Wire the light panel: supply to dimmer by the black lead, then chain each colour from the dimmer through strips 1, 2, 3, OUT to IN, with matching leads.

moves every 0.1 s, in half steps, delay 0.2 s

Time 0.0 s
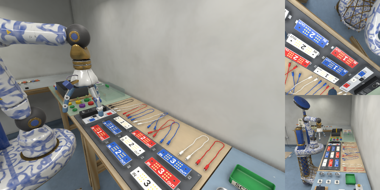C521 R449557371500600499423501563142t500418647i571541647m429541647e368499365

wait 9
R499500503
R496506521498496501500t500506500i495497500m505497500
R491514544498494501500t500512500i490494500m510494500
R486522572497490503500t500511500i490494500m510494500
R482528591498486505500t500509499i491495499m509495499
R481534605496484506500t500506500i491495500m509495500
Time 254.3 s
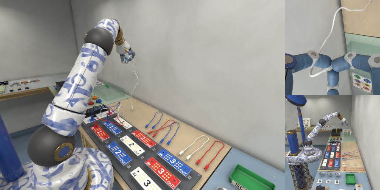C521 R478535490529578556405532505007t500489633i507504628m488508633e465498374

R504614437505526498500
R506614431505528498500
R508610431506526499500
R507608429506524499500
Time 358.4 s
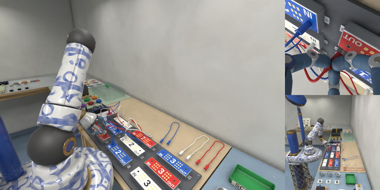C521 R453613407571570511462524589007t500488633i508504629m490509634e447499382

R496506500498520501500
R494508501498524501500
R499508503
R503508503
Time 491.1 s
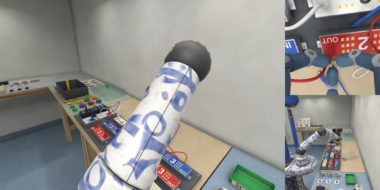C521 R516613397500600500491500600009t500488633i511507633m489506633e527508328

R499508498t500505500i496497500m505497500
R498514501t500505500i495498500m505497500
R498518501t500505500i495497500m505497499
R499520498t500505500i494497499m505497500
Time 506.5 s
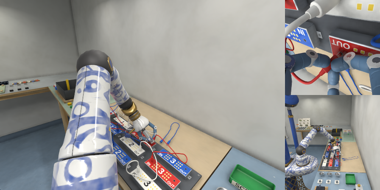C521 R517617396560578481493529596006t500487633i506503628m489508634e469514348

R500502500
Rt500505497m506494495
Rt500506496i499499500m507494494
hold
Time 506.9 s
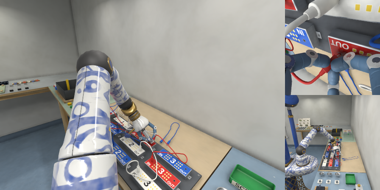C521 R517617396560578481493529596006t500487633i505503628m489508634e469515348

hold
Rt500505497i501501502m505495496
hold
Rm506495496
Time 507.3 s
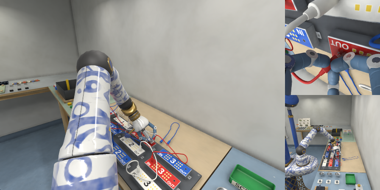C521 R517617396560578481493529596005t500487633i505503628m489508634e469515348

Ri500500502m506494495
Rt500506496i499500501m507494494
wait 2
R502498499
hold
R504498500i500500502m506494495
R506498499t500505496i501501502m505495495
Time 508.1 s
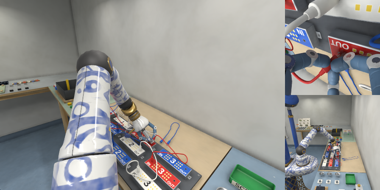C521 R517617396560578481493529596005t500487633i505503628m489508634e469514348

R504500500t500505497
R500502500
hold
R498502501
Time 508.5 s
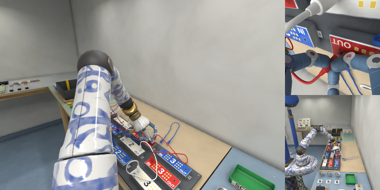C521 R518617396560578481493529596006t500488633i505503628m489508634e469514348

Rt500505496i500500501m507494494
Rt500506496
Ri499499501
hold
R498500501498500495500
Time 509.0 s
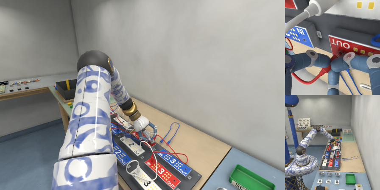C521 R518617396560578481493529595005t500488633i505503628m489508634e469515348

R496496500493500485500
R490492498494500481500e463522506
R489488496t500505496i500500501m507494495e471510500
R489484496498500496500t500505497m506495496
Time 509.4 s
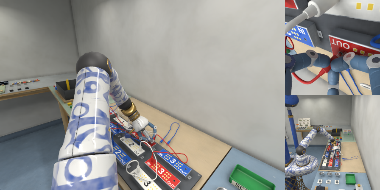C521 R517616396564573479495532595006t500487634i505503629m489508634e465517349

R494480496
R495482498
hold
hold
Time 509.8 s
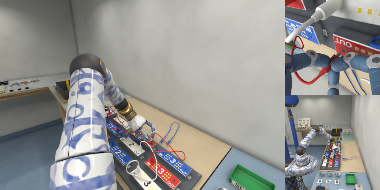C521 R515613395567571478496533594005t500488634i506503629m490508634e463516348

hold
hold
R502496499508504512500
R503492501517506528500
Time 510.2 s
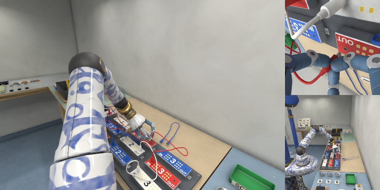C521 R515612395567571478496533594005t500488634i506503629m490508634e463516347

R504486500526510543500
R504488498532514556500t500506496i499499500m507494494
R503494501539516566500i498499500m508493494
R502504504543518571500
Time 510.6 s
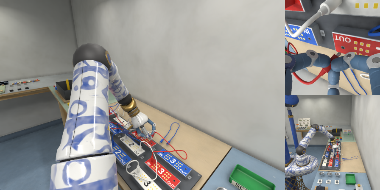C521 R515611395549586485495519598005t500488634i506503629m490508634e475505341

R500510504543518571500
R500512504541518571500
R500512504538516569500t500507495
R502512504532514562500
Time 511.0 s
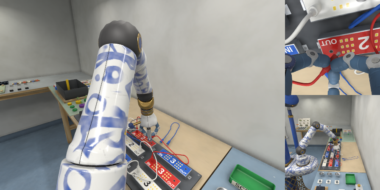C521 R514614396502600509505491599005t500488634i505503628m490508634e500497331

R502510504525510550500
R501506502516508535500
R498502501509504520500
Rt500506496i500500501m506493494
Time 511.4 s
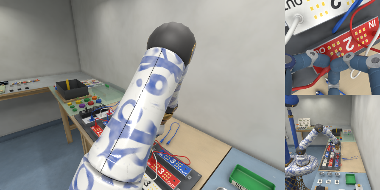C521 R513616397467590529520476595005t500488634i505503628m490508634e522502324

Ri501501502m505494495
Rt500505496
hold
R500504500501500502500
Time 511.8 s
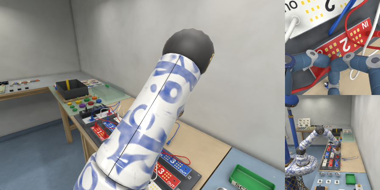C521 R512616398462587532523475594005t500488634i505503629m490508634e524502323

R500510500
R500512500
R500510500
R500508500
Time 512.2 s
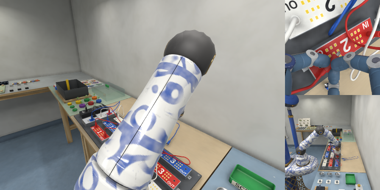C521 R512617398462587532523475594005t500487634i506503629m490508634e526504323

R500506500
R500506500
R499506498
R499506498
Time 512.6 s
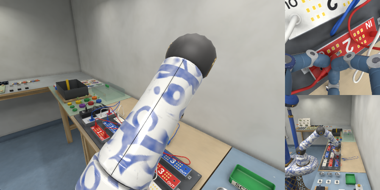C521 R512619398462587532523475594005t500487634i506503629m490508634e526505324

R500506500
Ri500499501
hold
hold
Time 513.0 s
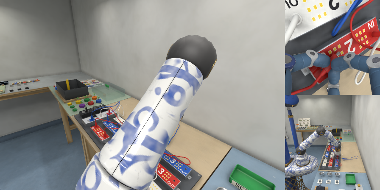C521 R512620398462586532523475594005t500487634i506503629m490508634e527505324

Rt500503498i500500501m503496497
Rt500501500i499500500m500499500
R501496497t500499500i501501500m499501500
R503488497i501500500
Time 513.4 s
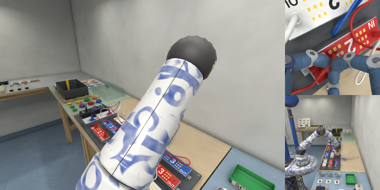C521 R512620398462587532523475594005t500487634i506503629m490508634e527505324

R505478496498500496500t500499500i502501500
R506474493496498495500t500498500i502501500m499500500
R503482497t500494499i507504501m494502499
R502492499499500498500t500495499i508505503m494501499
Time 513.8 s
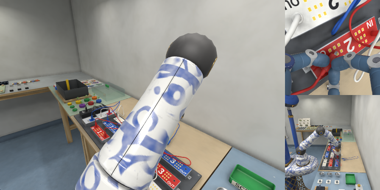C521 R513617397463587532522475594008t500486634i507504629m489509634e524502323

Rt500497499i507504503m496501499
Rm498500499
R500502500500498500500i502501501
R502504499498484501500
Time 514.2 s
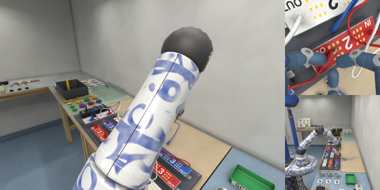C521 R513616397464588531522476595020t500481633i514508632m484510633e523502323

R504508500498472501500m500499500
R504510500499478498500
R502512499
R500510500
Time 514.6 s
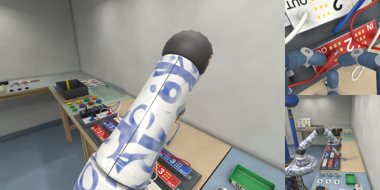C521 R514617396460588525510477597021t500481633i515509632m483510633e525505325

R500510500
R500510500
R499512498
R500496500
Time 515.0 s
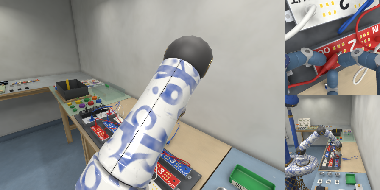C521 R514619396461589525508477597021t500481633i515509632m485510632e526506326

hold
hold
hold
hold
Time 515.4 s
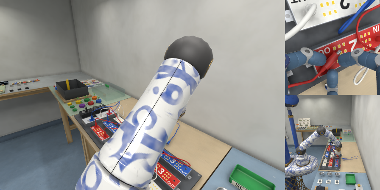C521 R514619396461589525508477597021t500481633i515509632m484509633e525505325

hold
R500504500
R500508500
R500508500
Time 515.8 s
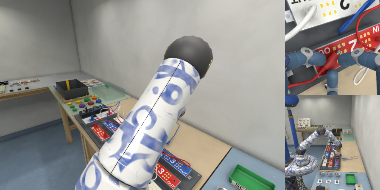C521 R514619396461589525508477597021t500481633i515509632m484509633e526506326

hold
hold
R500498500
hold
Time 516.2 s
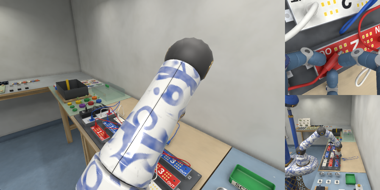C521 R514620396461589525508477597021t500481633i515509632m484509633e526506326

hold
Rt500505500i496498501m505498500
hold
Rt500505500i496498500m505497500
Rt500505500i496498500m504497500
R500500500t500502499i497498498m503498498
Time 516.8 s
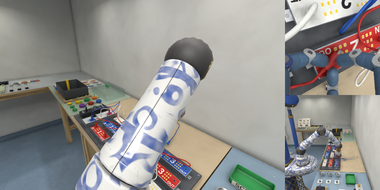C521 R514620396461589525508477597013t500485633i512507633m488508633e526506326

R500504500t500504496i495497495m506496494
R500508500t500506494i493496493m509493491
R500510500m507493493
R500512500t500507495i496498499m506492495
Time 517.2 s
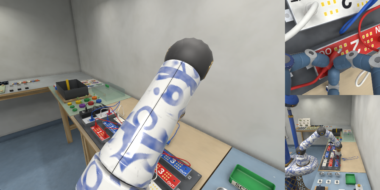C521 R514621396461589525508477597007t500486633i507504629m491509631e526507326

R500512500i499499503m505491496
Ri501501505
Ri503502506m505490494
hold
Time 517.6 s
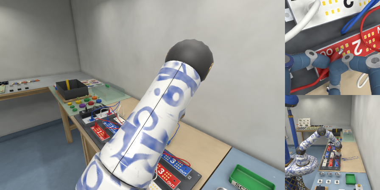C521 R514622396461589525508477597003t500487631i503502624m492509632e526507327

Ri503502507m505489493
R498512501
Rt500507496i504503508m505488493
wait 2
R498500501
R498490501t500506496i505503508m504489493
R497480499
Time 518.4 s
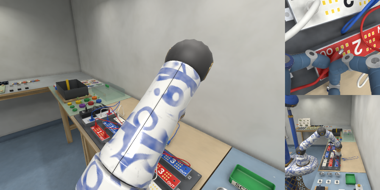C521 R514621396461589525508477597003t500487632i503502625m491508633e526507327

R499470498501500502500m505490493
R502468499m505491493
R500472500m505492494
R500482500t500507495i500500501
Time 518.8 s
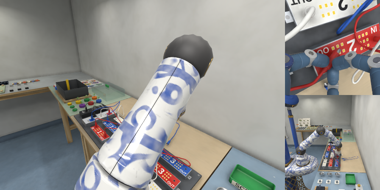C521 R514616396460588525508477597008t500486633i508505631m490507633e525504324

hold
hold
hold
R498498501497498488500
